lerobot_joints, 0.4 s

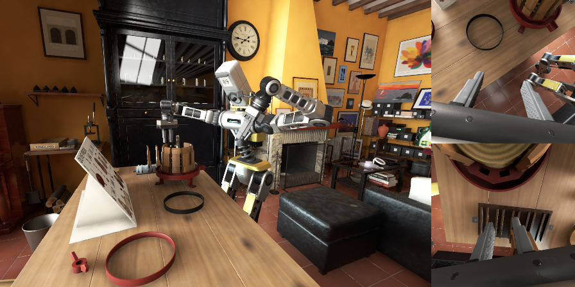R joints 106 45 -93 98 -78 96 -38, 454 -205 205, 0 0 -100, 100 1 0, 29. L joints 144 76 -120 99 -56 89 -39, 404 332 306, 20 -43 -88, -91 -42 0, 62. Torso joints 414. Base. Camera 998 864 425, -64 -74 -20, -76 65 2
{"right_j1.pos": 105.7, "right_j2.pos": 45.4, "right_j3.pos": -93.1, "right_j4.pos": 97.6, "right_j5.pos": -77.9, "right_j6.pos": 96.4, "right_j7.pos": -38.2, "right_grip.pos": 26, "left_j1.pos": 144.5, "left_j2.pos": 76.2, "left_j3.pos": -120.1, "left_j4.pos": 99.4, "left_j5.pos": -55.6, "left_j6.pos": 89.4, "left_j7.pos": -38.8, "left_grip.pos": 56, "t1.pos": 413.6, "forward.pos": 0.0, "left.pos": 0.0, "turn_left.pos": 0.0}

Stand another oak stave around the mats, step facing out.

{"right_j1.pos": 104.6, "right_j2.pos": 52.6, "right_j3.pos": -96.3, "right_j4.pos": 85.3, "right_j5.pos": -81.8, "right_j6.pos": 95.7, "right_j7.pos": -44.9, "right_grip.pos": 26, "left_j1.pos": 144.5, "left_j2.pos": 76.2, "left_j3.pos": -120.1, "left_j4.pos": 99.4, "left_j5.pos": -55.6, "left_j6.pos": 89.4, "left_j7.pos": -38.8, "left_grip.pos": 56, "t1.pos": 413.2, "forward.pos": -0.1, "left.pos": 0.0, "turn_left.pos": 0.0}
